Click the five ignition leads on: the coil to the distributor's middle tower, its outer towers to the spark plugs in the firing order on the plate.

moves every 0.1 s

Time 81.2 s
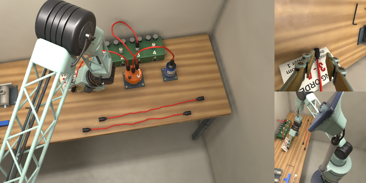C568 R417840396446583516417445509038e452655359

R494506501495499488500
R491507501494499484500
R493508502495499484500
R494511502497499489500
R496515502
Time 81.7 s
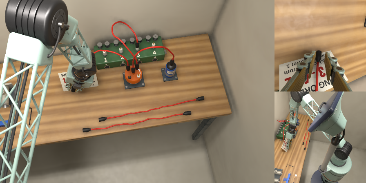C568 R414845397465593508407465511030e435651363

R498515501
R499511500
R499506500
R500503500
R500501500
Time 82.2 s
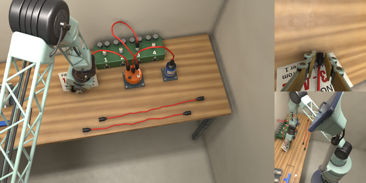C568 R413849397466594508407465511030e435655366

R500500500500500500470
hold
hold
hold
hold
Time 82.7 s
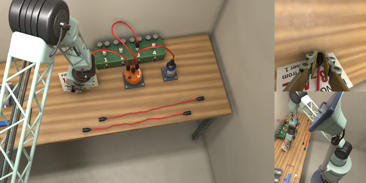C568 R413849397466594508407465511019e435655366

hold
hold
hold
R504487501502499501500
R511472504504498501500
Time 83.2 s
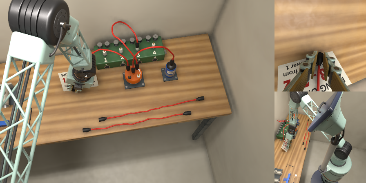C568 R414846398465593509407464509019e435653365

R520459507506496502500
R528455511507493504500
R536453514508491505500
R541452516509490505500
R542453517510489504500
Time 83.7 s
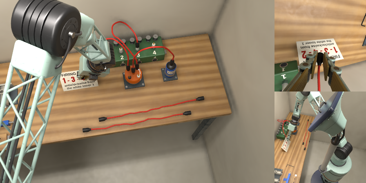C568 R432821404458589517409459490019e446638349

R544453518510488503500
R546455518510487502500
R547457519510486502500
R548459520510486501500
R550461521509486501500
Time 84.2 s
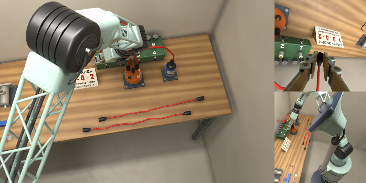C568 R457797414451585521417462460019e459631336

R552465523509485500500
R554470525509485500500
R554478527509484501500
R554486529509483501500
R551499530510483501500
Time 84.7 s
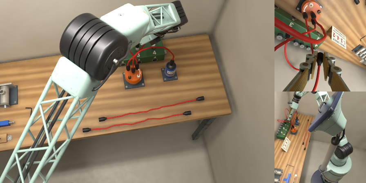C568 R486783428444582516435469431019e473643337

R546511530510485501500
R541522528511487501500
R538529527512489501500
R535533525512490501500
R534536524512491500500
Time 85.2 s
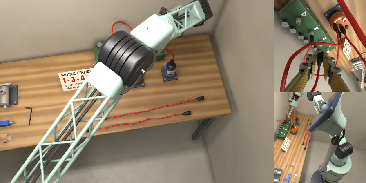C568 R508796442439578515455481412019e490675347

R532538523512492499500
R530538522512494499500
R527536520511496498500
R522529516509498498500
R516521511506499498500
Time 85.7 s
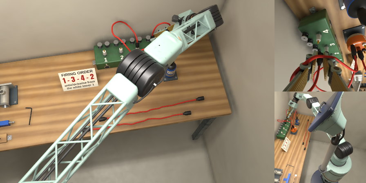C568 R522813451438576520465497406019e500707351

R509512506
R503505503502501499500
R500501500
hold
hold
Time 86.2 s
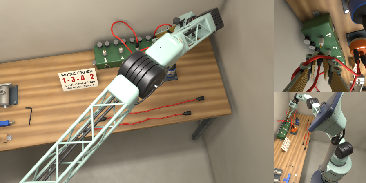C568 R523815452439576523465500407019e501709351

R501505500499501501500
R501510500
R501514500499501502500
R500513500
R500512501
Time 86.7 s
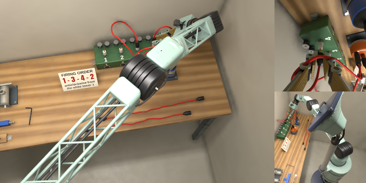C568 R524820452438575522463497407019e502715352

R500511500
R500514500500500498500
R499515501
R498519500499500497500
R497520500499500497500
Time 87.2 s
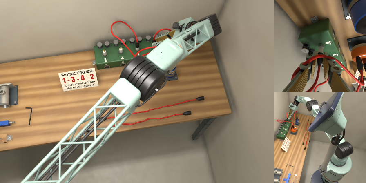C568 R524825453439576523463499407019e502718352

R497518500498500496500
hold
hold
R499512500499500500500
R500505499500500501500
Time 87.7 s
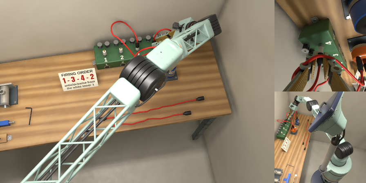C568 R524825453438575524463499407019e502717352

R500501499499500501500
R499499500499499499500
R499498500
hold
hold
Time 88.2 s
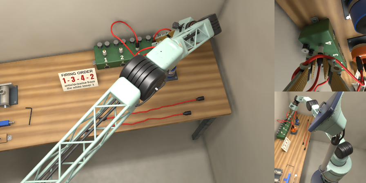C568 R524825453439576523463498407019e502716352

R500499499500500501511
hold
hold
hold
hold
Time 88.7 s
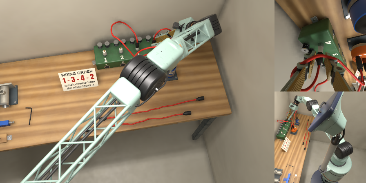C568 R524824452439576523463498407030e502716352

hold
hold
hold
R506492498
R514483495
R522473491500501499500
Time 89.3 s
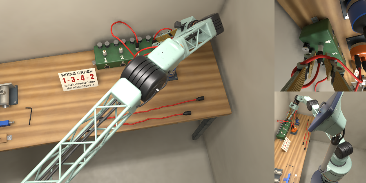C568 R526821451439576523463498407030e503716351

R527467488501502497508
R532459483501502494500
R536454479501502491500
R536456476500500487500
R539454474500499484500
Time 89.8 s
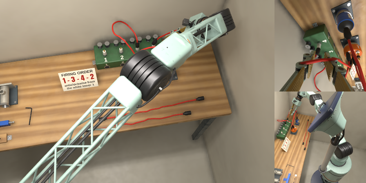C568 R536806443448582524461503408034e503693343

R542448468501498483500
R502500499500500500500 B500500500
R502498499
hold
hold
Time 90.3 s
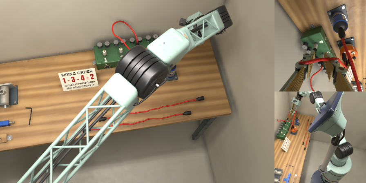C568 R535805440451584522462502407036e501688344

hold
R507492499
R506494500
R505494500
R504495499
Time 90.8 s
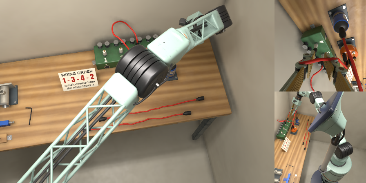C568 R535805441451584522462502407036e501688344

R504497500
R503497499
hold
R502497500501500500497
R502498500
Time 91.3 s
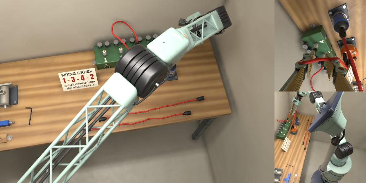C568 R535805441451584523462503407037e501687343

R501499500
R501499499
hold
hold
hold
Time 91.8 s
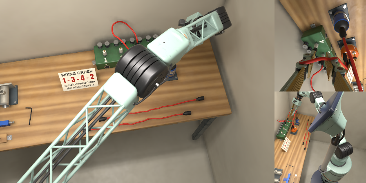C568 R534805441451584523462503407034e501687343

hold
hold
hold
hold
hold
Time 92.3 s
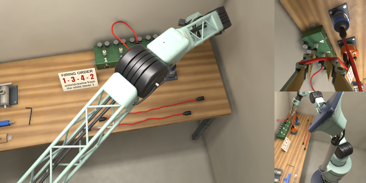C568 R534805441451584523462504407034e500687343

hold
hold
hold
hold
hold
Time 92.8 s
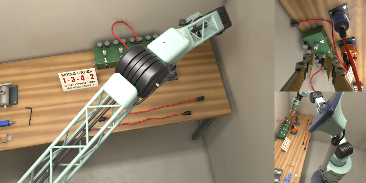C568 R535805441451584523462504408034e501687343

hold
hold
hold
R490490502499499498504
R479481503497498494500
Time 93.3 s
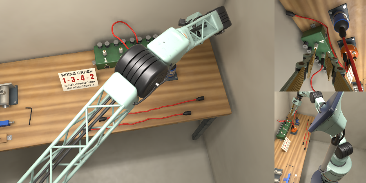C568 R534804441452584523463503407034e499685343

R469473502494497489500
R465471499491497485500
R461472495490496482500
R459473491491495480500
R458476488491495479500
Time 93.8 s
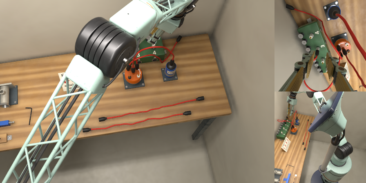C568 R514790440475596510468501405038e475655346

R455480483491495478500
R453485478491494478500
R451492472492493478500
R452499468493493479500
R457509469494493481500
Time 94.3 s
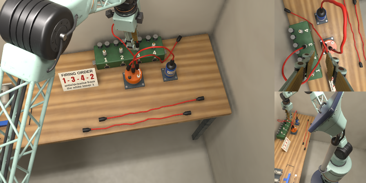C568 R490784427513599498479501402038e441628342

R464518472495492483500
R473526477494492484500
R480531482494493485500
R488535491495494486500
R495538497496494487500
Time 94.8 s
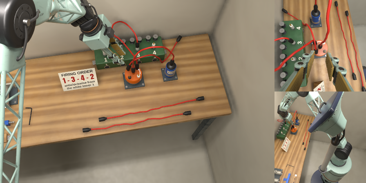C568 R476798416542591495492498400038e423629349

R500538504498495488500
R504537509499496489500
R506532510500498492500
R506525509500499495500
R504514505
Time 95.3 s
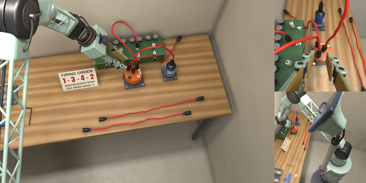C568 R478816419557582495497496400038e419645364

hold
R500500500
R500500500
hold
hold
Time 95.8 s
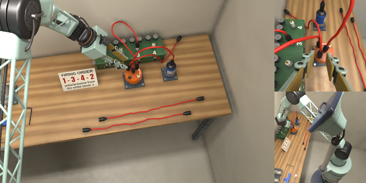C568 R479817420557582496498496400038e419646364

R502508500500501501496
R504517501499501502500
R506521501
R505518500
R504514499
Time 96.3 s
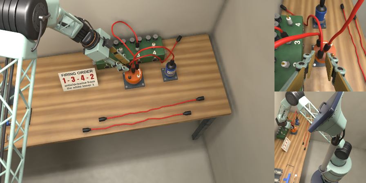C568 R480825420556583494496495400034e422652368

R503511500
R502507499
hold
R500501500
hold
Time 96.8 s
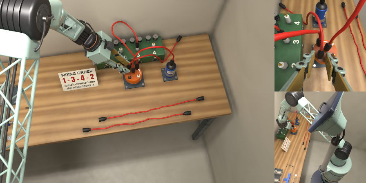C568 R481828420556583494497496400034e423655369

R500500500500500500466
hold
hold
hold
hold
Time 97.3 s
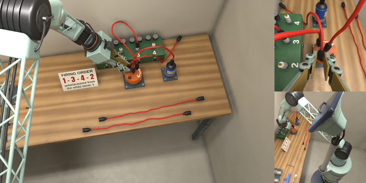C568 R481828420556583495497496400020e423655369

hold
hold
hold
R499501500501501496500
R498502500502501491500
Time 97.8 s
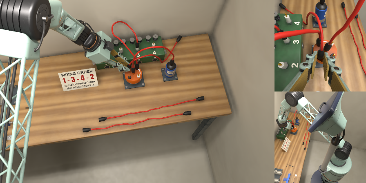C568 R481828420557582495496497400019e421655370

R498502500501500489500
R498502500500501491500
R498502500501502492500
R498502500502500491500
R499502500501500494500
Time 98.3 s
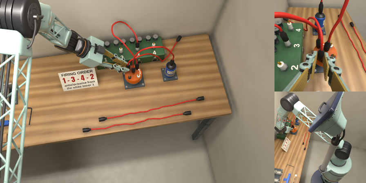C568 R480829420574567498496501400019e412664376

hold
hold
hold
R500505500501499501500
R501510500500500502500
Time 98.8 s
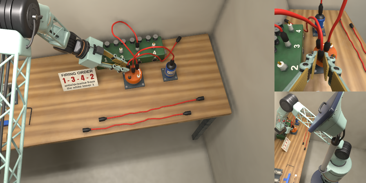C568 R480829420575566498496502400019e411664376

R501516500500500504500
R502521500500500505500
R502520500
hold
hold
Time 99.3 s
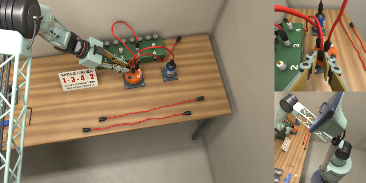C568 R480831420575567497495501400019e412666377

R501511500500500502500
R499504500500500501500
R499501500500500501500
R500499500
R500498500
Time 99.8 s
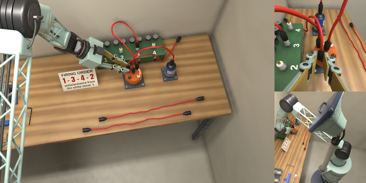C568 R480831420574567497495501400019e412665377

R499498500500500500500
hold
hold
R499498500500500499511
hold
hold
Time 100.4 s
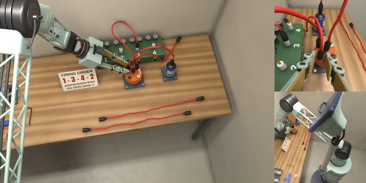C568 R480830420575567497495501400030e411665377

hold
hold
hold
R493494501
R486487501
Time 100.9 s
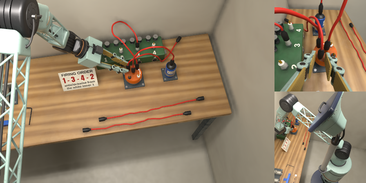C568 R478828420575566497495501400030e410664376

R486481500
R491478499500499501500
R495469498499498503500
R497459496497496505500
R499452495495494509500
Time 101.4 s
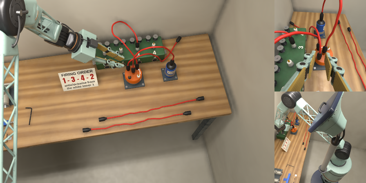C568 R474811419571570500501499400030e407649368

R501450495493492511500
R505451498493491512500
R509457502494490512500
R515465507495489511500
R520472512496489510500
